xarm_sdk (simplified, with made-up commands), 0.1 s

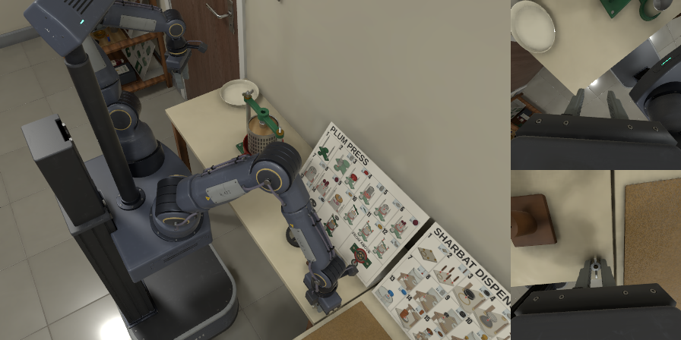R 295 -558 14, 0 0 -100, -3 -100 0, 17. L 305 274 252, 0 0 -100, -71 -70 0, 43. Base. Camera -111 -887 1236, 33 54 -78, 85 -53 -1
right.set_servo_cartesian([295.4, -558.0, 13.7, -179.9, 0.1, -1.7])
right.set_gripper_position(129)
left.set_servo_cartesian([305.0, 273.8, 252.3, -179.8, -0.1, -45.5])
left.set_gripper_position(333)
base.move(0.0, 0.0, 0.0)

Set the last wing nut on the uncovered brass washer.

right.set_servo_cartesian([295.8, -557.6, 23.7, -180.0, 0.1, -1.8])
right.set_gripper_position(0)
left.set_servo_cartesian([305.0, 273.9, 252.3, -179.9, -0.2, -45.5])
base.move(0.0, -0.1, 0.0)
